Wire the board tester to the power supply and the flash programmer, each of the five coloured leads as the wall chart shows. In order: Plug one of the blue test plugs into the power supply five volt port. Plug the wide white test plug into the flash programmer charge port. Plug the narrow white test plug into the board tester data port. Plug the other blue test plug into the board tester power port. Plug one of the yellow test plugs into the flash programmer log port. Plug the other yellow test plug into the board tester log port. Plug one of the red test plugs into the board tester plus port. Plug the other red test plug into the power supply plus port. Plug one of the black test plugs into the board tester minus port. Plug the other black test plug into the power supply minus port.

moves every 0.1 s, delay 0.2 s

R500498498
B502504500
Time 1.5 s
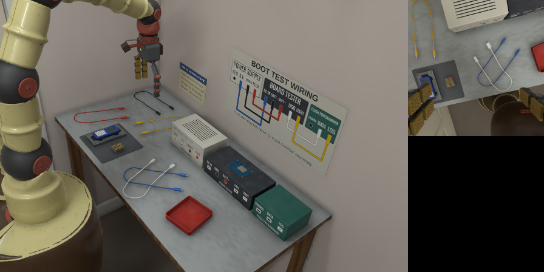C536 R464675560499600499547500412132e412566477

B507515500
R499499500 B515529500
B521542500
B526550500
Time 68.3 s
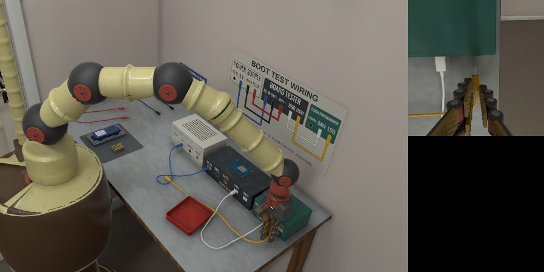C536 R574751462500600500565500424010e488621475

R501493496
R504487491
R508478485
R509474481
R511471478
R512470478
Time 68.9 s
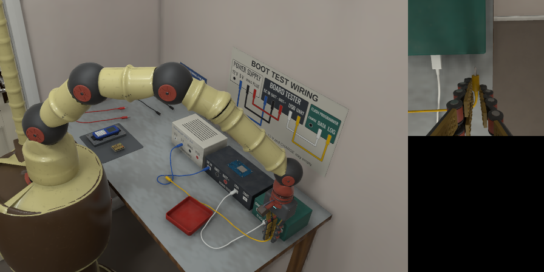C536 R576747459500600500565500424010e488620473

R512470478
R512470480
R509476483
R505483488
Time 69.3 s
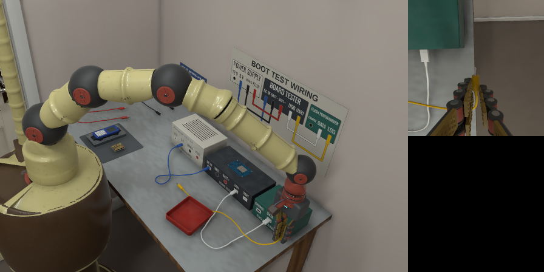C536 R581736450500600500565500424010e488619469

R502490494
hold
hold
hold
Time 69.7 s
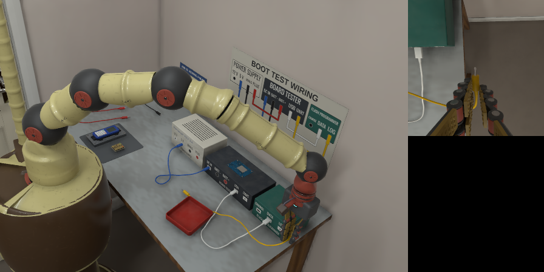C536 R584729445500600500565500424010e488619467

hold
hold
R498498500
hold
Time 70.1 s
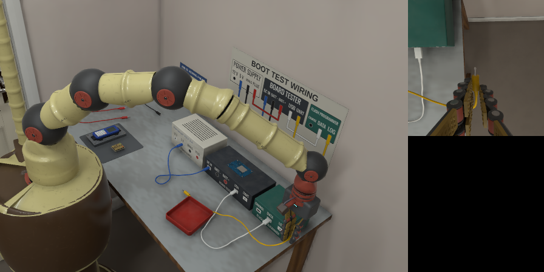C536 R584729445500600500565500424010e488619467

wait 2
R497506502
R496517503
R494532505
R494540507
R490540514
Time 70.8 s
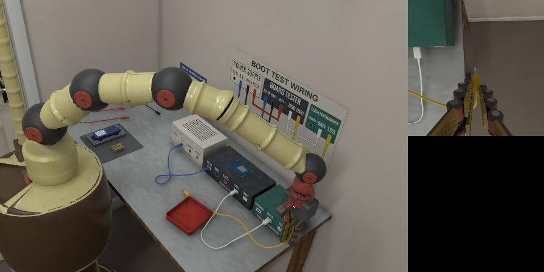C536 R583733445500600500565500424010e489620467

R486533521
R482519528
R480507531
R483499529
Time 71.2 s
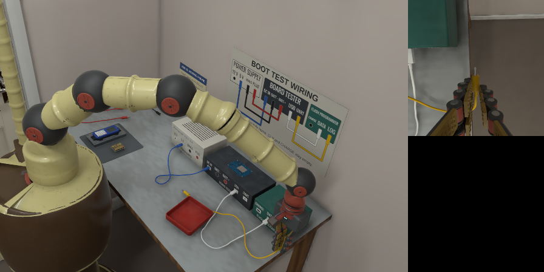C536 R580749450500600500565500424010e491625469

R486499522
R492499512
R496499504
hold
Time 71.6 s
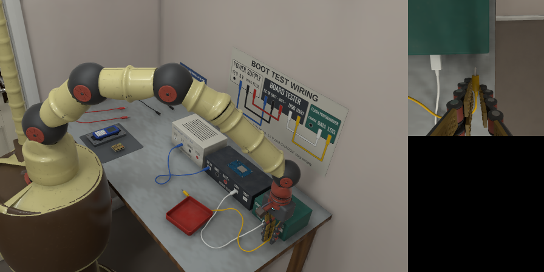C536 R574751461501600500565499424010e488621474

hold
hold
R501498504500501500500
R504498506500502500500
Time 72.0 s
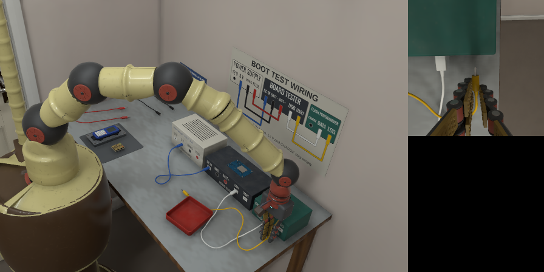C536 R574751462500600500565500424010e488620475

R506498507
R506498507
R505498507
R505497506
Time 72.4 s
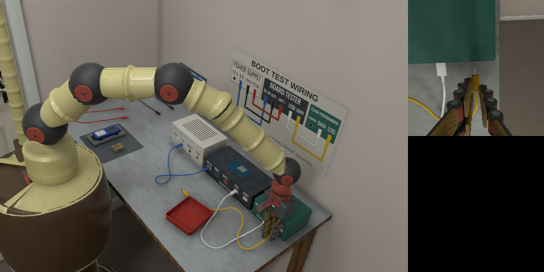C536 R575751464500600500563500423010e489621476

R505497506
R505498506
R507497507
R508495507
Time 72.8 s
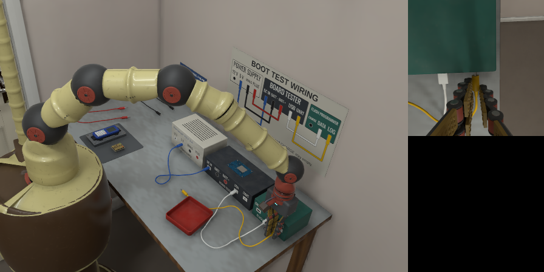C536 R578751466499600500563500423010e490623477

R508494507499500500500
R508494507499500500500
R508495507501500497500
R507496506504500494500
